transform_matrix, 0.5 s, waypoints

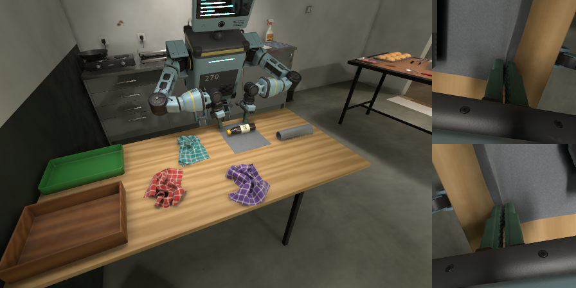R 342 -90 14, 1 13 -99, 100 -1 0, 5. L 341 79 14, -1 -14 -99, -100 1 1, 5. Base. Camera 1370 -480 681, -76 26 -59, 35 94 -4
right matrix: 0.008 1.000 0.005 0.342 0.991 -0.009 0.132 -0.090 0.132 0.004 -0.991 0.014; gripper: 0.005
left matrix: -0.007 -1.000 -0.006 0.341 -0.990 0.008 -0.141 0.079 0.141 0.005 -0.990 0.014; gripper: 0.005
base: 0.000 0.000 0.000

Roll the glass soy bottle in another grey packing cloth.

right matrix: 0.009 1.000 0.005 0.347 0.991 -0.009 0.132 -0.090 0.132 0.004 -0.991 0.011; gripper: 0.000
left matrix: -0.005 -1.000 -0.007 0.347 -0.990 0.006 -0.139 0.079 0.139 0.006 -0.990 0.012; gripper: 0.000
